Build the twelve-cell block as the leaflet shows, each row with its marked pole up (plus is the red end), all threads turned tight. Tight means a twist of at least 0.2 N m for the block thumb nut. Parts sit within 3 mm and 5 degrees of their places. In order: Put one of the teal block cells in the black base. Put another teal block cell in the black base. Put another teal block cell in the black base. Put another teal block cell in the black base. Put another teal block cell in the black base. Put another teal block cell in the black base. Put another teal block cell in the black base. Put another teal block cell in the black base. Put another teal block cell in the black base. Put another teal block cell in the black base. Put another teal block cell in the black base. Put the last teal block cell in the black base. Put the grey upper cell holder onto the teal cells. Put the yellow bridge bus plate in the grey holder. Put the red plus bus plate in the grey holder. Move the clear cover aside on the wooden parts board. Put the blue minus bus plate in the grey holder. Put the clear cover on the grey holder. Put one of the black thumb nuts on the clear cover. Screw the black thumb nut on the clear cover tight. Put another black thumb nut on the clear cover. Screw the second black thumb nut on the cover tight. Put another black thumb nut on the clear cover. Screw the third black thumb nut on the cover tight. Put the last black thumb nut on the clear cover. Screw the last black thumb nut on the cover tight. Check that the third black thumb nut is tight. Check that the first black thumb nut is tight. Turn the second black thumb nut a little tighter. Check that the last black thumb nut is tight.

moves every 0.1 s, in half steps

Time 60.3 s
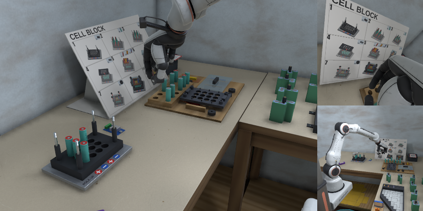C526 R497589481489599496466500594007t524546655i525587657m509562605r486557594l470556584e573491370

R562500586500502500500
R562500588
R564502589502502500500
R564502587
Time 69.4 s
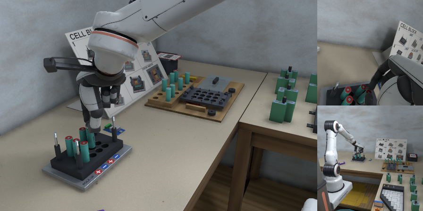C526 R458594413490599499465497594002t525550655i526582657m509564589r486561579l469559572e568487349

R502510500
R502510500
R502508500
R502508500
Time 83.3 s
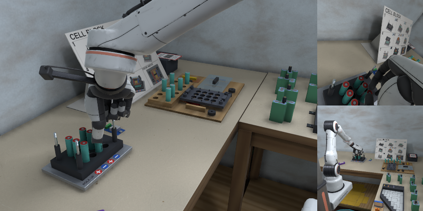C526 R463598410486599500490498599002t525550655i526583657m509564589r486560580l469559572e567487348

Rt500498500i499502500
Rt500497500i499503500m500499503r500499502l500499502
Rm500499508r500499506l501498505
Ri500501500m500499508r500499504l501497508
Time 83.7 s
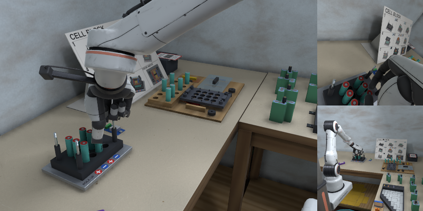C526 R463598410486599500490498599006t525547655i525586657m509563593r486559582l469558574e567487348

Rm499500509r500499508l500499505
Rm499500503r500499506l500499503
Rm500500503r500499506l501500502
R504486500m500500503l501500502
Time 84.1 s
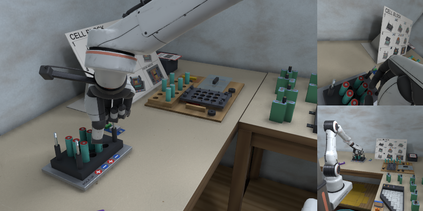C526 R463598410486599500490498599007t525547655i525587657m509562600r486557591l469556580e567487348

R506466502r500500503l501500502
R515452521m500500503l500500502
R527450546m500500503l500500502
R541462569l500500502
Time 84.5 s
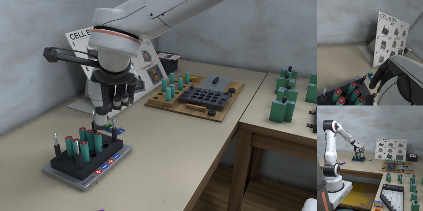C526 R465589414486599501490498599007t525547655i525587657m509562604r486557593l469556583e572486347

R552480584500498498500
R558494592l501499501
R558500594500498500500
R558502594500498500500
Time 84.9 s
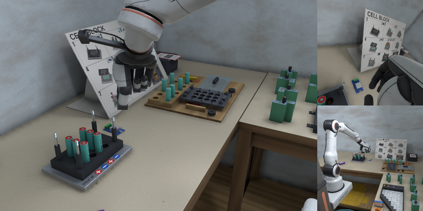C526 R475587431487599499488499599006t525547655i525587657m509562605r486557594l470555584e575486350

R558504594
R558504594
R558502594502498498500
R558502594
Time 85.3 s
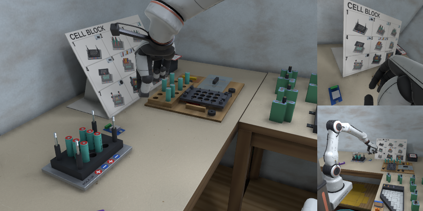C526 R489588454487599498486500599006t525547655i525587657m509562605r486557594l470555585e576487356

R556502594
R556504592502500500500
R558506592502498500500
R556512590502498500500
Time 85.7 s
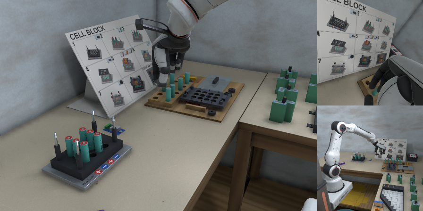C526 R501590475488599498485500599006t525547655i525587657m509562605r486557594l470555585e575489365

R550520584
R538528563502500498500
R522534534
R507526511502500500500
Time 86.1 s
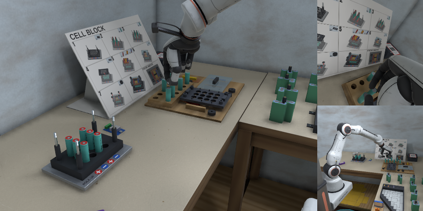C526 R510596489488599497484501599006t525547655i525587657m509562605r486557594l470555585e574493375

R502512500
hold
hold
hold
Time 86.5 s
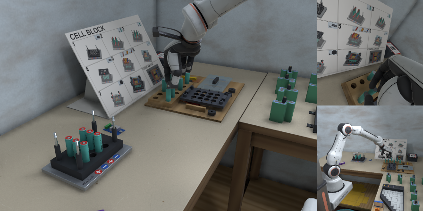C526 R510597489488599498484500599006t525547655i525587657m509562605r486557594l470555585e574493375

hold
hold
R498498496
hold
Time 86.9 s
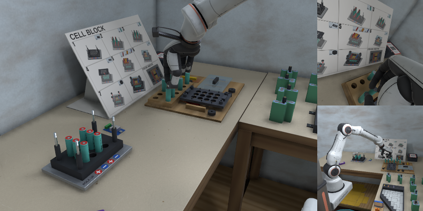C526 R509597489488599498484500599006t525547655i525587657m509562605r486557594l470555585e574493375

hold
R502500498
R502510498
R500520498
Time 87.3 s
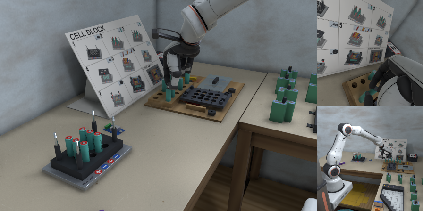C526 R509598489488599498484500599006t525547655i525587657m509562605r486557594l470555585e573493375

R500518498
hold
hold
hold
Rt500505500i501495500
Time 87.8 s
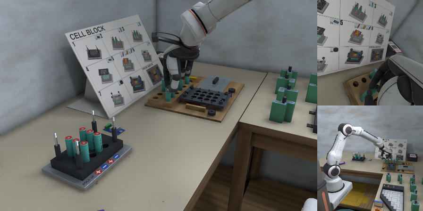C526 R509601489488599498484500599006t525547655i525586657m509562605r486557594l470555585e573494376

hold
Ri501495500
Rt500499500i500499500
Rt500501498i500497498m500500499r500500499l500500499
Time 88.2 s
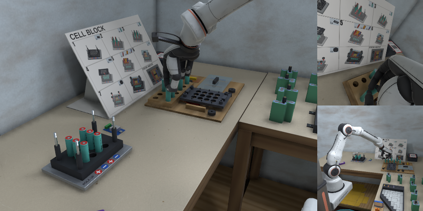C526 R509601489488599498484500599002t525550655i526583657m509562605r486557594l470555584e573494376

Rt500505497i500494497m500499495r500500496l500501497
Rt501507497i501493496l501501496
Rm500500495r500500496l501501496
Rt501508497i502492496m500500495r500500496l501501496
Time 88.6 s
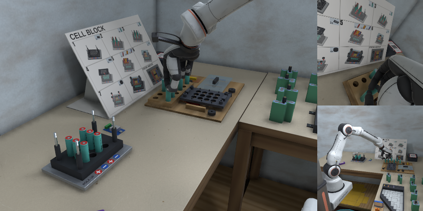C526 R509601489488599498484500599001t525550655i526582657m509562599r486557589l470556580e573494376

Rr500500496
Rm500500496r500501496l500501497
Rm500500496r500501496l500501497
hold
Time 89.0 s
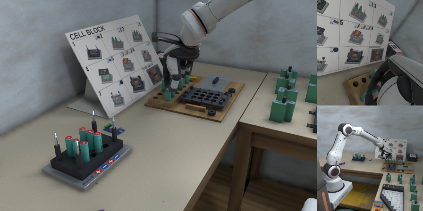C526 R509601489488599498484500599001t525550655i526582657m509562594r486558584l470558576e573494376

R500488498m500500496r499501496l500501497
R500470498
R495456490m500501497r499502498l500501498
R486454477
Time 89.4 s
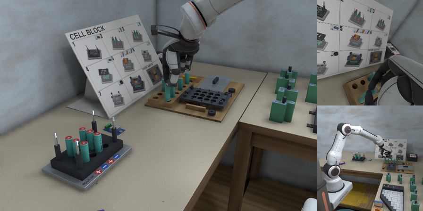C526 R509596488488599498484500599001t525550655i526582657m509562590r486559581l469559573e574493374

R469458456m500502499r500502499
R452466433
R439472418
R436476413
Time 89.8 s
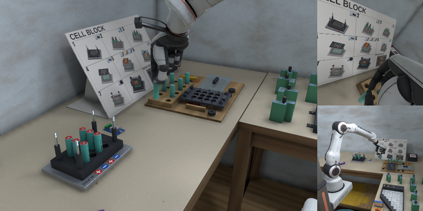C526 R497588473488599499484499599002t525550655i526582657m509564589r486560580l469559573e574489366

R436482413
R436484413498498500500
R436484413
R436484415
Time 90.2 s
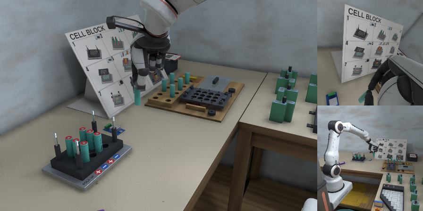C526 R483584454488599499484499599002t525550655i526582657m509564589r486560580l469559573e573487358

R436484413498498500500
R436484413
R436482413
R434482413498496502500
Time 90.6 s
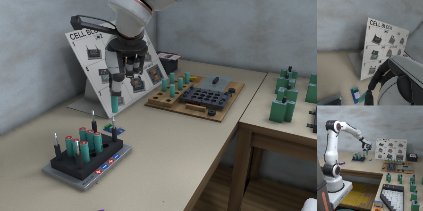C526 R468581435489599499483499599002t525550655i526582657m509564589r486560580l469559573e571487353

R436484413
R438486416
R438492416
R443504422498498500500
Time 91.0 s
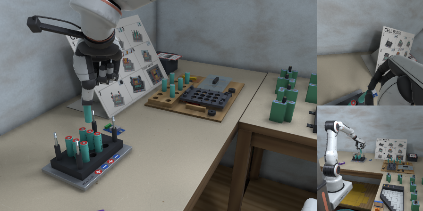C526 R454579417488599499482499598002t525550655i526582657m509564589r486560580l469559573e567488350

R458516443
R478526470
R493522489
R500510496
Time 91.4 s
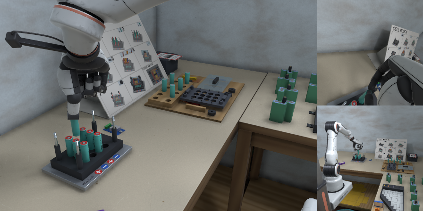C526 R449584410489599498482500598002t525550655i526582657m509564589r486560580l469559573e562489349

R502500500
hold
hold
hold
hold
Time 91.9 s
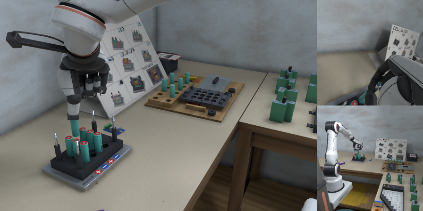C526 R449584410488599498482500598002t525550655i526582657m509564589r486560580l469559573e562489349

R506498502
hold
hold
hold
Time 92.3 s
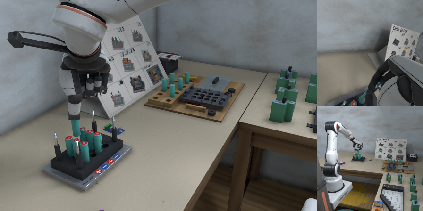C526 R450584411488599498482500598002t525550655i526582657m509564589r486560580l469559573e562489349

R502516498498500500500
R500534498
R500544500498500500500
R502536500
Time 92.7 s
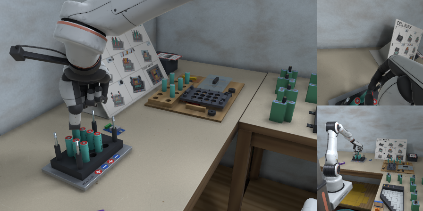C526 R449591411489599496482502598002t525550655i526582657m509564589r486560580l469559573e560490350

R504520500
R504506498
hold
hold
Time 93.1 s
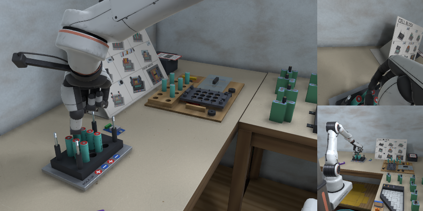C526 R450593410489599496482502598002t525550655i526582657m509564589r486560580l469559573e559491350

hold
R502502500
R500506500
R500510500t501508496i501493497
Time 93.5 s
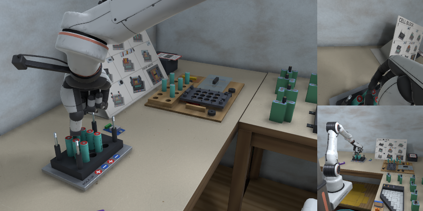C526 R449595410489599496481502598002t525550655i526582657m509564589r486560580l469559573e559491351

R502508500
R504508500
R502508500
R502510500
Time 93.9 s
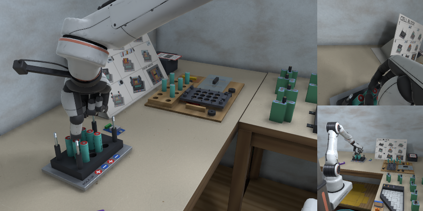C526 R449597410489599496482502598002t525550655i526582657m509564589r486560580l469559573e558491351

R502508498
R502504498
hold
hold
Rt500505498i500495498
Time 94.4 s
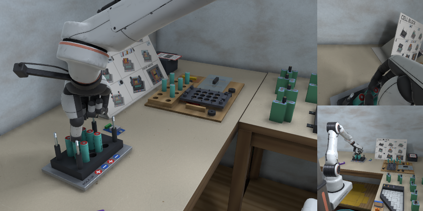C526 R449598410489599496481501598002t525550655i526582657m509564589r486560580l469559573e557492351

Rt500501499i500499499
Rt500499500i500501500
Rt500498500i500502500
Rt500497500i500503500
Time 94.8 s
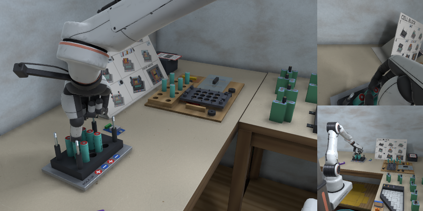C526 R449598410489599496481502598003t525549654i526583657m509564589r486560580l469559573e557492351

Rt500496500i500503500
hold
Rt500497501
hold
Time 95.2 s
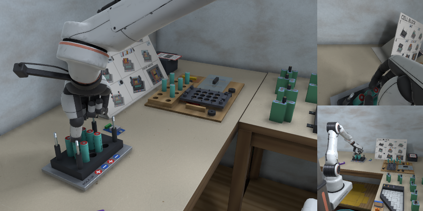C526 R449598410489599496481502598008t525546654i526586657m509564589r486560580l469559573e557492351

hold
R504492500
R506474502
R511456513t500501500i500501500m500499503r500499502l500499502
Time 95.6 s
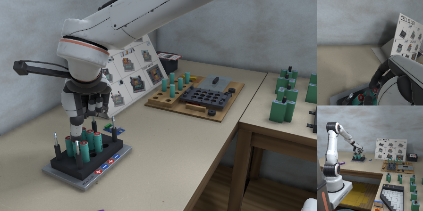C526 R450596410489599496482502598009t525545655i526586657m509564589r486560580l469559573e558491351

R528448536t500502500m500499508l500497504
R544454559i499500500m500499508r501498508l500497508
R559472576500498500500m500500509r500499506l501499505
R566488587m500499508l501500502
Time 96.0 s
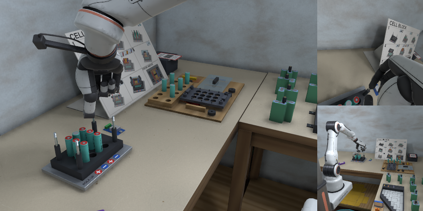C526 R458587422489599496481502598007t525546655i525587657m509562599r487558587l469556580e565489352

R568498591m500500503r499500503l501500502
R568502589502498500500m500500503
R570502589r500500503l500500502
R570502589r500500503l500500503
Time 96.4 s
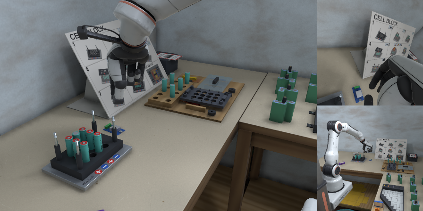C526 R472588442489599496479502598007t525546655i525587657m509562604r486558590l469556582e570488356

R568502589502500500500m499500501r500500503
R568502589502498500500r500499502l501500502
R568502589m500500501r500499502
R568502589m500500501
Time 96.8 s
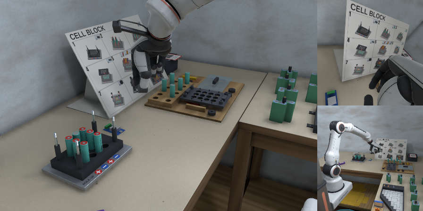C526 R487589462488599496478502597007t525546655i525587657m509562605r486557593l470556584e573489362

R568502589502500500500
R568502589l500499500
R566502589504498500500
R566506587
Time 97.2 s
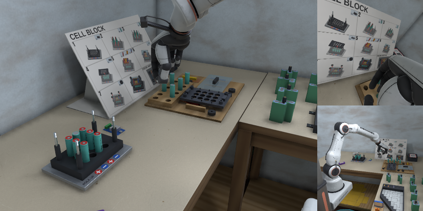C526 R500589479488599496477502597007t525546655i525587657m509561605r486557594l470555585e574491371

R565516581
R553526570502500500500
R535532544
R515530517
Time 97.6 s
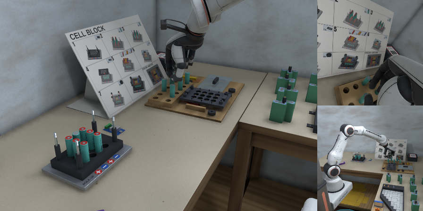C526 R513595497488599496476501597007t525546655i525587657m509561605r486557594l469555585e575496380

R504516502
hold
hold
hold
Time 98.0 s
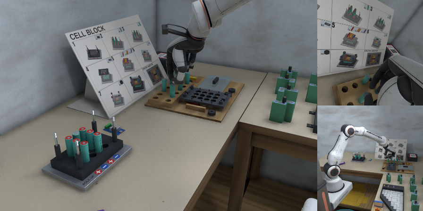C526 R513597498488599497476500597007t525546655i525587657m509561605r486557594l469555585e574496381

hold
hold
R500498496
R498498496
hold
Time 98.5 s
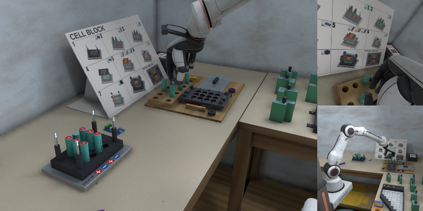C526 R513597497488599497476500597007t525546655i525587657m509561605r486557594l469555585e574496381

hold
R502510498
R500522498
R500518498
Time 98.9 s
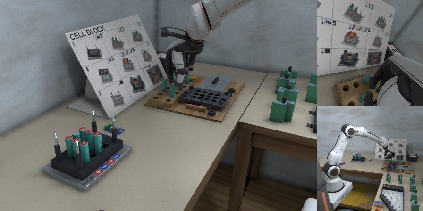C526 R513599497488599497476500597007t525546655i525587657m509561605r486557594l469555585e574497382

R500504498502500500500
R502498498
hold
Rt499503500i500496500
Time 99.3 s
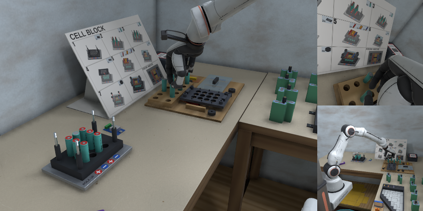C526 R513601497488599498476500597007t525546655i525587657m509561605r486557594l469555585e574497382

Rt500505500i501494500
Ri501494499
Rt500504499i501494499
Rt500500499i500498499
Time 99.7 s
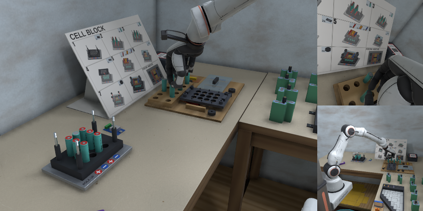C526 R513601497488599498476500597001t525550656i526582657m509561605r486557594l469555585e574497382

Rt500503497i500495497m500500497r500500497l501501498
Rt501507496i501493496m500499495r500500496l501501496
Rt501508496r500500496
Rt501509496i501492496m500500495r500500496l501501496
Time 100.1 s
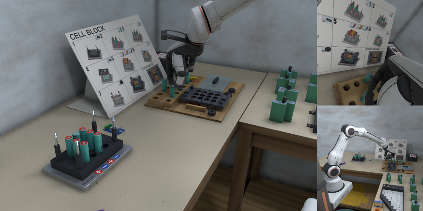C526 R513601497488599498476500597001t524549655i526581657m509561601r486557590l470556581e574497382

Rt501506497i501495497m500500495r500500496l501501496
Rt500504498i500496498m500500496r500501496
Rm500500496r500501496l500501497
Rm500501497r500501496l500501497
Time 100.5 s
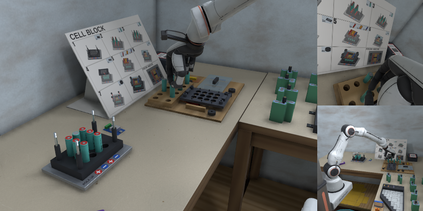C526 R513601497488599498476500597001t525549655i526581657m509561596r486557586l470557577e574497382

R500494498m500501497r499501497
R500480498
R500464496m500501499r499502499
R493454485
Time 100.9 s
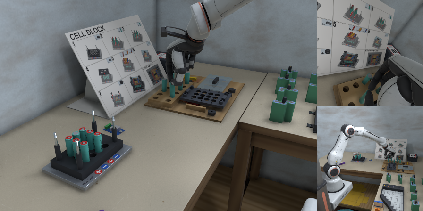C526 R513598497488599498476500597002t524549655i526581657m509562593r486558583l469558575e574496380

R482456469
R466464444
R453470423498498500500t501505498i501496498
R444474412t501506498i501495498m500501499r500501499l500500499
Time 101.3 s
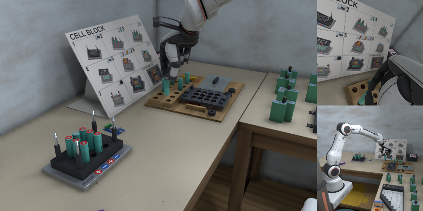C526 R506589486488599498476499597002t524549655i526581657m509563592r486560582l469558575e575492372

R444480410m500501498r500501498l500501499
R444484410t501507497i501494497r500501498l500501498
R444486410t500508496i501493496m500500498r500501498
R442486410498498500500t501508496i502492496
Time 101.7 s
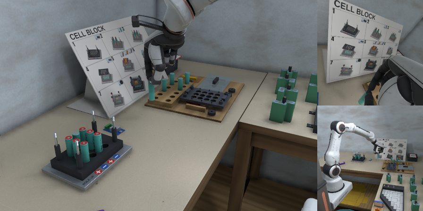C526 R493586467488599498476499597002t525549655i526582657m509564590r486561580l469559573e575488361

R444486410
R444484412498498500500
R444484412i501492496
R444486412498498500500
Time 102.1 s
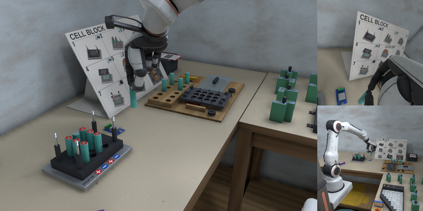C526 R481583447489599498475499597002t525549655i526582657m509564589r486561580l469559572e576486354

R444486410
R444484412
R444484412
R444486410
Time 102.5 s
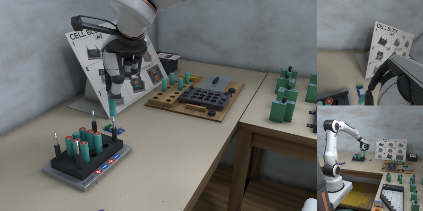C526 R468580428489599498475499597002t525549655i526582657m509564589r486561580l469559572e575486350

R444490412498498500500
R447500418
R457512431
R473522454498498502500
